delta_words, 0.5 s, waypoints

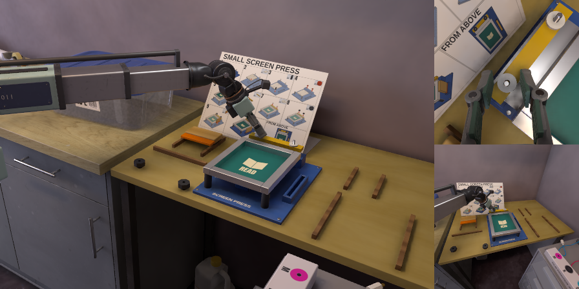R 155 552 1205, 57 82 8, 17 -2 -99, 36. Base. Camera 644, 2 45 89, 100 -4 0

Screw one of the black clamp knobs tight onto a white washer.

R left 22 up 18 near 21 tipaway 1 cw 4 tipleft 3 open 9 B500500500
